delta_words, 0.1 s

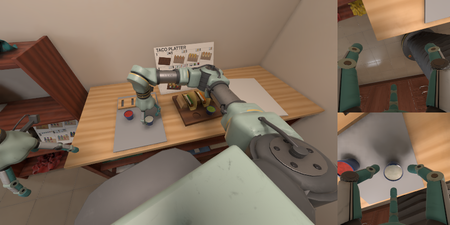R -108 483 373, 1 100 0, 73 0 -68, 71, tips 0 -44 146, 38 22 147, -38 22 146. L -399 386 109, 0 100 0, 88 0 48, 142, tips 0 82 147, 71 -41 147, -71 -41 147. Base. Head -29 50. Camera 554, 0 77 64, 100 0 0

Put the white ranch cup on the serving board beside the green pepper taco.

R down 10 near 1 tipaway 0 open 1t500500500i500500500m500500500 L right 0 B500500500
